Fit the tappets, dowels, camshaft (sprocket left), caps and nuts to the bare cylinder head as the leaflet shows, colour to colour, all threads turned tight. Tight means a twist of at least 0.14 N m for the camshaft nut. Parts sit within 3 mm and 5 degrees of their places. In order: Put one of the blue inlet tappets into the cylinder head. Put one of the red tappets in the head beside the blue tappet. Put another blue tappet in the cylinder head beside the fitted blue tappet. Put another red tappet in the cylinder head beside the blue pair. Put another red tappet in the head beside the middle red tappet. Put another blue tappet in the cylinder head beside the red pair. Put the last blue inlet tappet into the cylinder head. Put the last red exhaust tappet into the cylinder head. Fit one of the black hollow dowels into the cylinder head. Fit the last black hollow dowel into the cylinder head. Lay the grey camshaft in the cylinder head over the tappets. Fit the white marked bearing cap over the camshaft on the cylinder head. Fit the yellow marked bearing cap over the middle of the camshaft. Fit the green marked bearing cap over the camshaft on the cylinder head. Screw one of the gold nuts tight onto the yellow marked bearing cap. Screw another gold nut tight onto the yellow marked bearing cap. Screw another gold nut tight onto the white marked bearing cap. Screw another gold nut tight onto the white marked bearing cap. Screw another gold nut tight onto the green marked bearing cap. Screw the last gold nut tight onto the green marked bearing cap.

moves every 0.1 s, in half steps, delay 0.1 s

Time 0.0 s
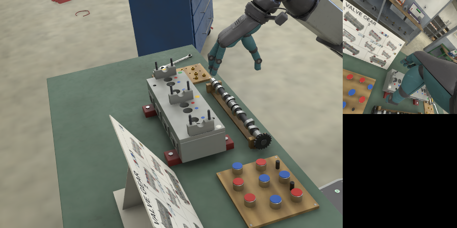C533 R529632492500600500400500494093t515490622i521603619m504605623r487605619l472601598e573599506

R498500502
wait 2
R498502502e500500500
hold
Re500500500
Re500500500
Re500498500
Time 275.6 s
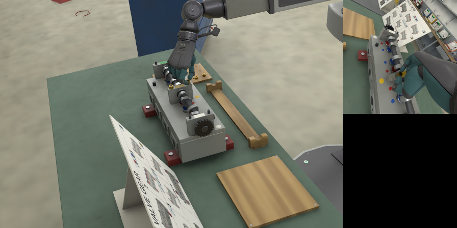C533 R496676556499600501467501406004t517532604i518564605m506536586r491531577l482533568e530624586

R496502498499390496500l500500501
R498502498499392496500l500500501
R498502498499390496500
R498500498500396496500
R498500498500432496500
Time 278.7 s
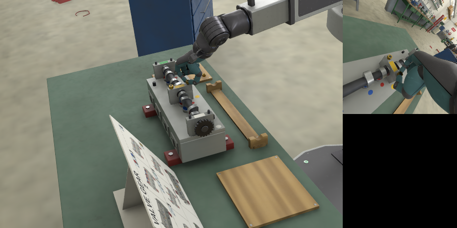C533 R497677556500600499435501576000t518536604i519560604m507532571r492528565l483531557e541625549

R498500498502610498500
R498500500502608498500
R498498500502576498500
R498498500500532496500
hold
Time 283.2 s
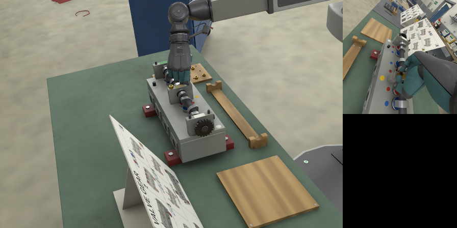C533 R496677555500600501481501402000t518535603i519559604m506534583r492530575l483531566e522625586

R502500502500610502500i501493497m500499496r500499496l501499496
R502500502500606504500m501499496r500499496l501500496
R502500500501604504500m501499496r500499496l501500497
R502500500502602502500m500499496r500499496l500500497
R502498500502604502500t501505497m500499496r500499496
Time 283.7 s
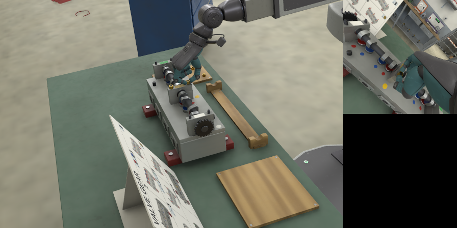C533 R497677556501600500406501466000t517536604i519559604m507532577r492529569l484530560e545625575

R500498500502606502500
R500500498504608502500m500500497r500500497l500501499
R500500498504610502500
R500498498502610500500
R498498498502608500500m500501498r500501497l501500500
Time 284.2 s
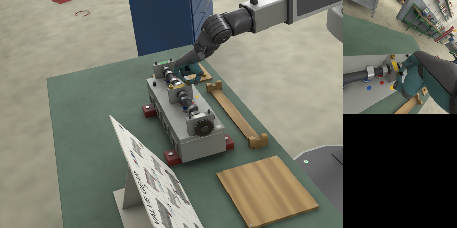C533 R497677556500600499422501562000t518536604i519559605m507532572r492528565l483531557e544625553

R498500498502610498500
R498500498502610498500
R498500498502606498500
R498498500502572496500
hold
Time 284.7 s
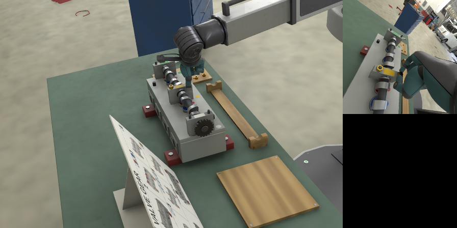C533 R498677555499600499513501599000t518536604i519559605m507533570r492529564l483531556e520625539

R498498500500506498500
hold
hold
R498498502500496498500t500504498i501494496
R498498502500490500500t500502499i500497498r500500499
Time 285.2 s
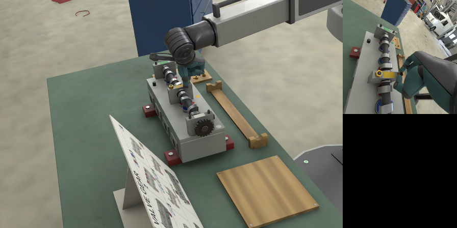C533 R497677555500600500526500597000t518536604i519560605m507533570r492529564l483531556e516625538

R498496502500484500500t500499500i500501500r500500501l500500499
R500496502500472500500r499500500l499500500
R500496502500440500500i500501500r500500499l500500501
R500496502500408500500t500499500i500501500r500500499l500500501
R500498504500392500500t500497500i499502500l501500500
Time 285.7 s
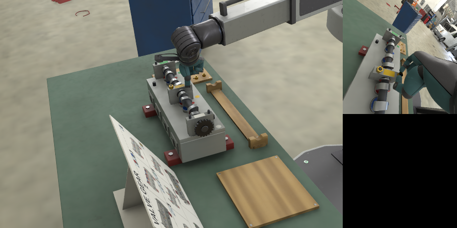C533 R497676555500600500498500600000t518535604i518561605m507533570r492529564l482531556e524625539

R500500504500390500500t500495500i499503501
R500500504500392502500t500497500
R500500502500390502500t500499500i500501500m500500505r500500503l500500502
R500500504500390502500t500501500i500500499m500501510l500500509
R498500504498392500500m499502511r499501509l500500506
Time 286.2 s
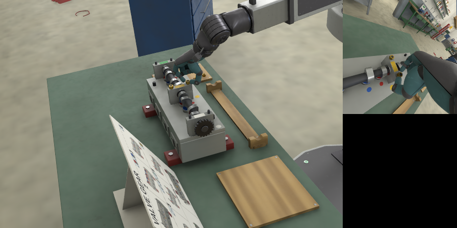C533 R497676556501600501413501550003t518531604i518565606m507533571r492529564l483531556e545624555

R498500504498392500500m500500507r499501508l500501509
R496500501496396501500m499502507r499501504l500501505
R496500501496394500500m500502506r500501503
R496500501498392500500m500503505r500501503l500501502
R496500500496392500500r500501503l500501502
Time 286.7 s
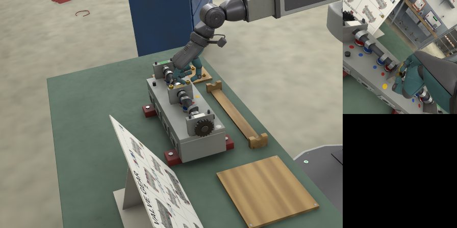C533 R497676556500600502413501451003t518532604i518564605m506534584r492530574l482531566e543624578

R494500499496388498500r500501503l500501502
R494500499496388498500l500501504
R496502498496392498500
R498502498499392496500
R498502498500390496500l500500501
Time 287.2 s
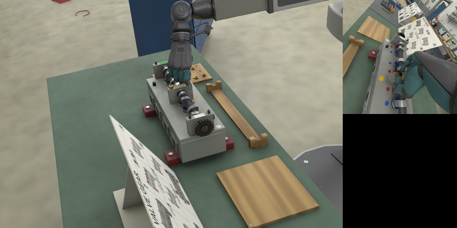C533 R496676555498600501497500400004t518532604i518564605m507536587r492531578l482533570e519624586

R498502498500388496500
R498502498500394496500
R498500500500434496500
R500498500500476496500
hold
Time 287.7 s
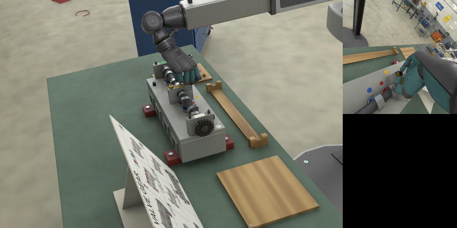C533 R496677555499600500578501437004t518532604i518564605m507536587r492532579l482532570e497625575

hold
R498500500500504500500t500501500i500498500
R498500500500510500500t500505500i501495499
R500500502500516500500
R500500502500528500500i501495499
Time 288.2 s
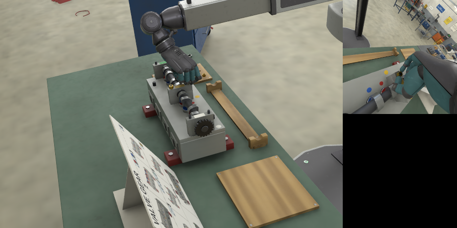C533 R496676555500600500577500436002t518533604i518563605m507536587r492532579l482532570e497625575

R498500502500560500500t500498499i500499499
R500502502500592500500t500500498i500497498m500499499r500499498l500500499
R500500504498606502500t501503497i501495497m500498496r500499496l501499496
R500500504498610502500t501506497
R500500504500610502500t501505498m500498496r500499496l502499496
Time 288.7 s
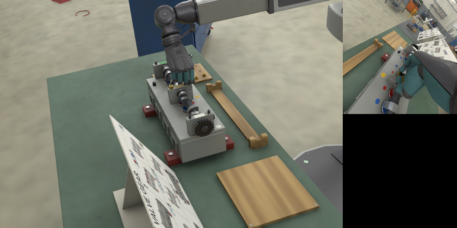C533 R496677555500600501523501403000t517534603i519559604m507535586r492531577l482532569e511625585

R501500504500608502500t500506498i501494497m500498496r500499496l502500496
R502500502500610502500m500498496r500499496l501500496
R502500502500610502500i501493497m500499496r500499496l501499496
R502500502500608504500t501506497m500499496r500499496l500499496
R502500500501606504500m500499496r500499496l500500496
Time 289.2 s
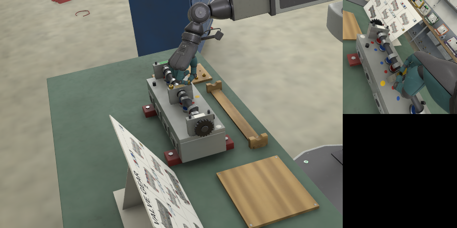C533 R496677556502600500427501432000t517536604i519559604m507533579r492530572l483531562e538625582

R502500498502604502500m500499496r500499496l500500497
R502500498502602502500m500499496r500499496l500500498
R502500498502604502500
R500498498504610502500t501505497m500500497r500500497l501500499
R500498498504610500500
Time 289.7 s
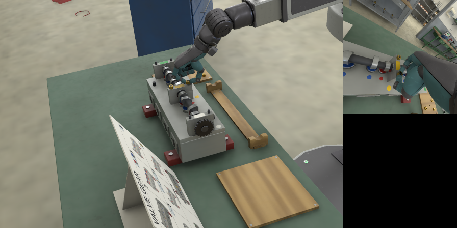C533 R497677556501600499403501525000t518536604i519559604m507531573r492528566l483531558e548625563

R500500498502610500500
R498500498502608500500m500501498r500501498
R498500498504610499500
R496500498502610498500
R496500498502608498500
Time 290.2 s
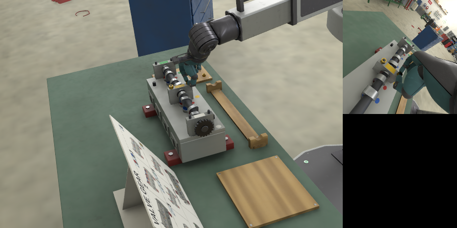C533 R498677555500600499473501596000t518536604i519559604m507532570r492529565l484531557e531625542

R498500498502570498500
R498498500500526498500
hold
hold
R498498502500496498500i501494496
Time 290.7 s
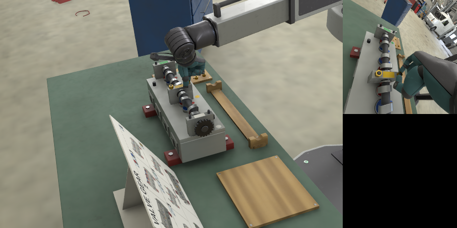C533 R498677555500600500526500597000t518536604i519559605m507532570r493529565l484531557e517625538

R498498502500492498500t500502499i500497499r500500499
R498496502500484500500t500499500i500501500r500499500
R498496502500472500500r499500500
R498498502500440500500t500499500i500501500r500501500
R500498502500408500500t500499500r500501500
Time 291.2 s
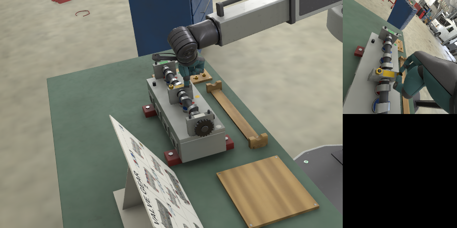C533 R497676555500600500513500599000t518535604i518561605m507532570r492528565l484531557e520625539

R502498502500394500500t500497500i500502500
R500498504500392500500t500496500i500503500r500500499
R500500504500392502500t500498500i500503500
R500500502500390502500m500501506r499500503l499500505
R500500504498390502500i499500500m500501511
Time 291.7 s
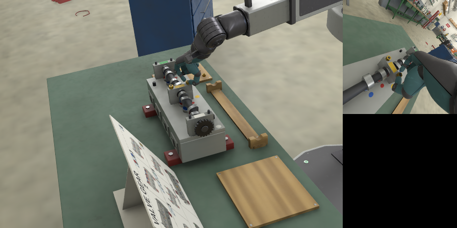C533 R497676556501600501426501567002t518531604i518564605m507532570r493529565l484531557e542624551

R498500504498390502500m500502511r499501509l499501509
R496500503498392502500m499503510l500501505
R496500501498396500500m499501503r500502506
R496500501498396500500i500499499m500501503r500501503l500501502
R496500501496394500500m500501503r500501503l500501506
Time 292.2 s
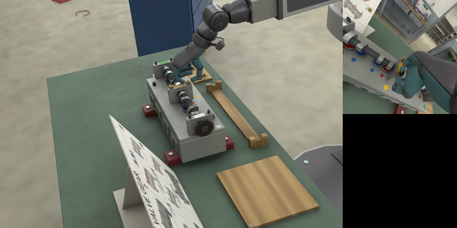C533 R497676556501600502405501470003t518532604i518565605m506535583r492530575l483531565e546624574

R496500501496392498500
R496500500496390498500
R496502498496390498500m500501501
R496502498496390498500
R496502498499392496500
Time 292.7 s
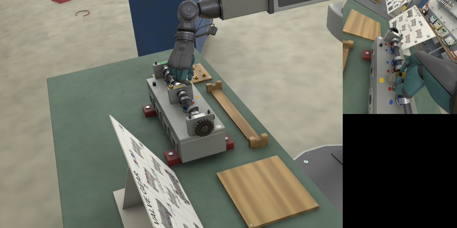C533 R496676555499600501478501403003t518532604i518564605m506536586r492531578l482532570e524624586

R498502498499390496500
R498502498500390496500
R498500498500394496500
R498500498500432496500
R500500500500476496500
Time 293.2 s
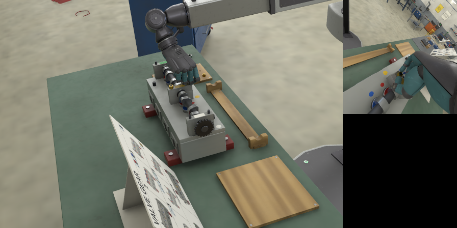C533 R496676555499600500572501431003t518532604i518564605m506536587r492531579l482532570e499625576

R500498502500496498500
hold
R500500500t499501500i500499500
R500500500500504500500t500505500i501496500
R500500500500508500500
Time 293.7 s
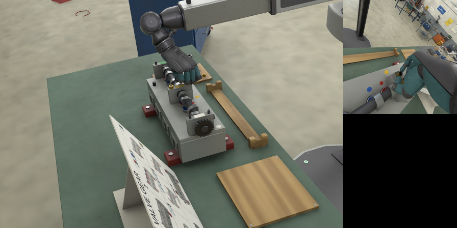C533 R496676555500600500579500438003t518532604i518563605m506536587r492531579l482532570e497625574

R498500502500514500500t500504500i501495499
R498500502500526500500t500498500i501495499
R500500502500558500500t500499499i500498499
R500502502500590500500t500502497i500496497m500499497r500499497l500500498
R500502504500606500500t501506496i501495496m500498496r500499496l501499496
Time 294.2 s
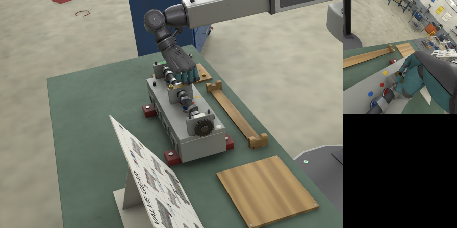C533 R496676555500600500553500415000t517534604i519559604m506536587r492531578l482532570e505625582

R500500504498610502500t501506497i501495497m500498496
R500498504498610502500t501506498i501494497m500498496r500499496l502499496
R501500504500610502500m500498496r500499496l501499496
R502500502500610502500m500499496r500499496
R502500502500608504500m500499496r500499496l501499496
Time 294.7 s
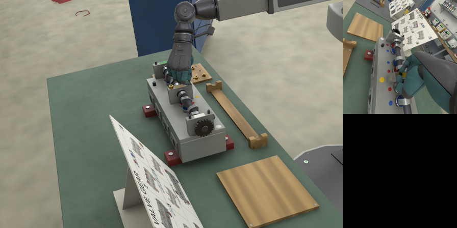C533 R496677556501600500462501407000t518536604i519559604m507534581r492530574l484531564e527625586

R502500502501606504500m500499496r500499496l501500496
R502500500502604502500m500499496r500499496
R502498500502604502500m500499496r500499496
R502498498502604502500m500499496r500499496l500501498
R502500498502606502500
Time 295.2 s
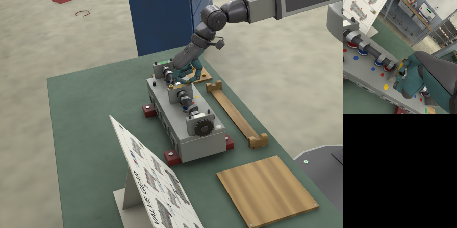C533 R497677556501600500402501483000t518536604i519559604m507532575r492528568l484530559e547625572

R502500498504608502500t501505497m500500497r500500497
R500498498504610502500
R500498498502610500500
R498500498502610500500
R498500498504610499500i501493496m500501499r500501498
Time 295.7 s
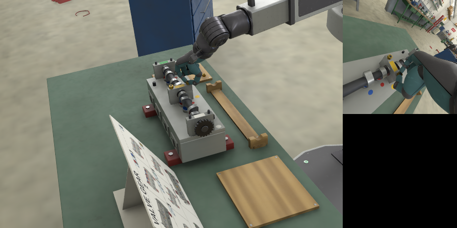C533 R498677556500600499434501575000t518536604i519560604m507532571r492528566l484531557e541625549

R498500498502608498500
R498500498500610498500
R498498498502576496500
R498498500502532496500
hold
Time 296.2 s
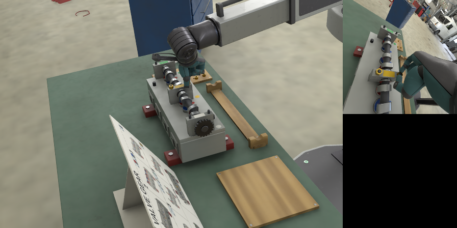C533 R498677555499600500523500597000t518536604i519560604m507533570r492529565l484531557e518625538

hold
R498498500500496498500t500504498r499500498
R498498500500492500500t500502499i501497499r500500499
R498496500500484500500t500499500i500501500r501500500
R498496500500472500500r501500500
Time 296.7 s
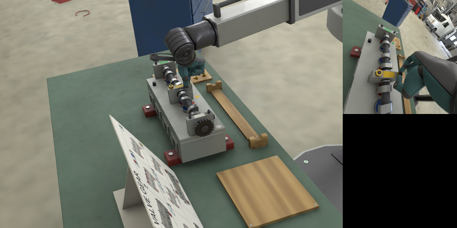C533 R497677555500600500523500597000t518536604i519560604m507533570r492529565l484531557e517625538

R500496502500440500500t500499500
R500498504500408500500t500498500i500500499r499500500
R500498504500394500500t500497500i500501500
R500498502500390500500t500497500i499503500
R500500504500390502500m500500501
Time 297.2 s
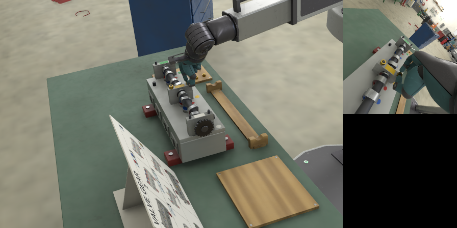C533 R497676555501600500459501591000t518534604i519562604m507533570r493528566l484531557e534624543

R500500504500388502500m500502505r500500503l500499505
R500500504500390502500m500501510l499500509
R498500504498392502500m500502512r499502508l499500506
R498500504498394500500r499502507l500500504
R496500503498394500500m499502504r499502506l500502507
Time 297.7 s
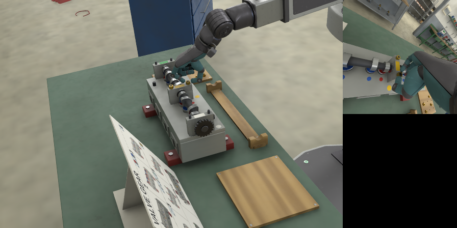C533 R497676556501600501401501511003t518532604i518565605m507534579r492529571l482531563e548624565

R496500501496394500500i500499500m499501503r500501504
R496500501496392500500m500501503l500501503
R494500501496390500500l500501502
R494500499496390498500m500501502
R496500498496392498500
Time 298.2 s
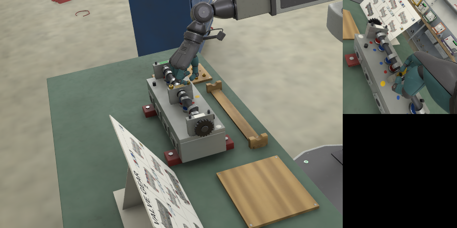C533 R497676556499600502440501420003t518532604i518564605m507536585r492531578l482532569e535624584

R498502498498390498500
R498502500498390498500m500500501l500500501
R496502500499390496500r499500500
R498502498500390496500
R498502498500394496500
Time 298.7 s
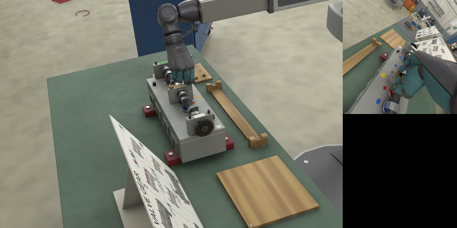C533 R496676555498600500538501408003t518532604i518564605m506536587r492531578l482532570e508625583

R498500498500432496500
hold
hold
R500500502500500498500
Rt500501500i500499500
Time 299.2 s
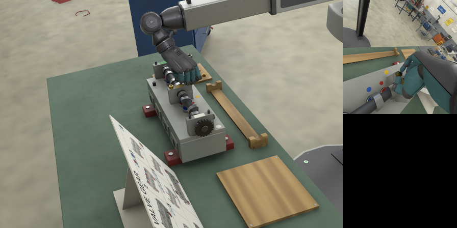C533 R496676555499600500579500438003t518532604i518564605m506536587r491531578l482532570e497625574

R498500502500502500500t500505500i501495499
R500500502500504500500
R500498500500508500500i501495499
R498500500500516500500t500499500i500499500
R500500502500548500500t500501498i500498498m500500499r500500498l501500500
